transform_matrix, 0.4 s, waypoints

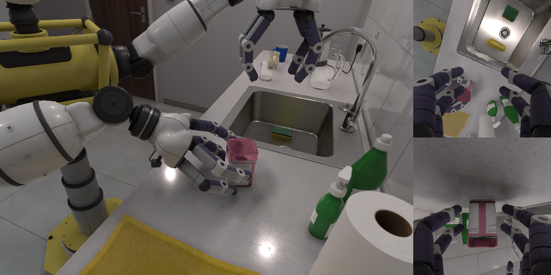R 701 381 965, 42 75 -50, -87 49 -1, 108, tips 30 -67 234, 29 66 235, -29 67 235, -29 -67 235. L 619 566 1176, 0 1 -100, 51 86 1, 101, tips 30 63 235, 29 -63 234, -29 -63 234, -29 64 235. Camera 1092 34 1397, -69 46 -56, 53 85 4
right matrix: -0.240 -0.873 0.424 0.701 -0.444 0.487 0.752 0.381 -0.863 -0.008 -0.505 0.965; gripper: 0.108; thumb: 0.030 -0.067 0.234; index: 0.029 0.066 0.235; middle: -0.029 0.067 0.235; ring: -0.029 -0.067 0.235
left matrix: -0.859 0.512 0.000 0.619 0.512 0.859 0.014 0.566 0.007 0.012 -1.000 1.176; gripper: 0.101; thumb: 0.030 0.063 0.235; index: 0.029 -0.063 0.234; middle: -0.029 -0.063 0.234; ring: -0.029 0.064 0.235

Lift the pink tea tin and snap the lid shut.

right matrix: -0.243 -0.874 0.420 0.668 -0.440 0.485 0.755 0.324 -0.864 -0.001 -0.503 1.004; gripper: 0.109; thumb: 0.030 -0.068 0.234; index: 0.029 0.068 0.235; middle: -0.029 0.068 0.235; ring: -0.029 -0.068 0.235
left matrix: -0.856 0.516 -0.002 0.619 0.516 0.856 0.013 0.566 0.008 0.010 -1.000 1.176; middle: -0.029 -0.064 0.234
